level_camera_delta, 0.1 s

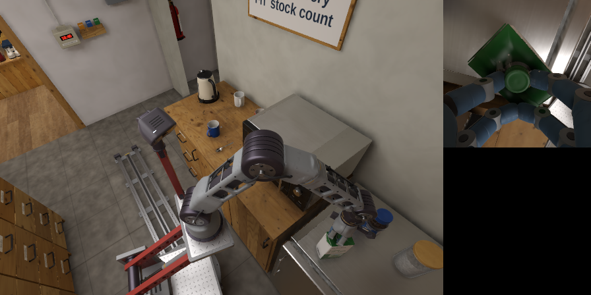R 377 924 309, 1 100 -1, -61 0 -79, 19, tips 18 -17 145, 18 18 145, -18 5 142, -18 -5 141. Base. Camera 1978, -7 75 65, 100 9 0

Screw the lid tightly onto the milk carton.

R499500499500495501485t501529485i500459477m500473482r500526483 B500500500
